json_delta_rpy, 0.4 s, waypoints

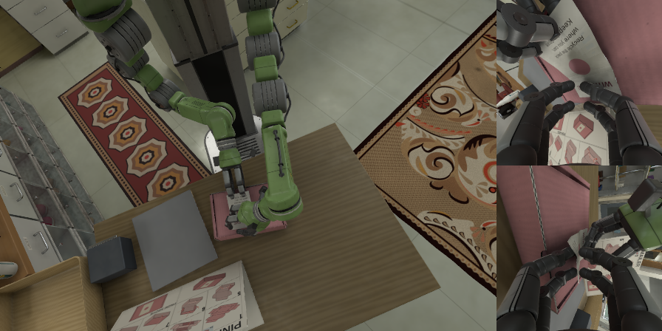R 541 -51 981, 88 -13 -46, 45 -6 89, 5, tips 18 -14 144, 18 7 143, -18 7 143, -18 -10 144. L 628 -81 970, -11 -58 -81, 59 62 -52, 7, tips 19 8 143, 18 -15 147, -18 -15 147, -18 15 147. Base. Camera 794 14 1771, -39 0 -92, 30 94 -13

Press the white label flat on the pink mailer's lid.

{"right": {"position": {"x": -22.2, "y": 2.9, "z": 0.0}, "rotation": {"roll": 0.1, "pitch": 0.1, "yaw": 0.0}, "grip": 0.09, "thumb": {"thumb_x": 0.0, "thumb_y": -2.7, "thumb_z": 2.1}, "index": {"index_x": 0.0, "index_y": 7.3, "index_z": 3.3}, "middle": {"middle_x": 0.0, "middle_y": 7.3, "middle_z": 3.3}, "ring": {"ring_x": 0.0, "ring_y": -4.6, "ring_z": 2.2}}, "left": {"position": {"x": -1.8, "y": 0.0, "z": -10.9}, "rotation": {"roll": 0.1, "pitch": 0.1, "yaw": 0.0}, "grip": 0.31, "thumb": {"thumb_x": -0.3, "thumb_y": 32.8, "thumb_z": 8.2}, "index": {"index_x": 0.0, "index_y": -0.3, "index_z": 0.1}, "middle": {"middle_x": 0.0, "middle_y": -0.3, "middle_z": 0.1}, "ring": {"ring_x": 0.0, "ring_y": 0.3, "ring_z": 0.1}}, "base": {"forward": 0.4, "left": 0.0, "turn_left": 0.0}}
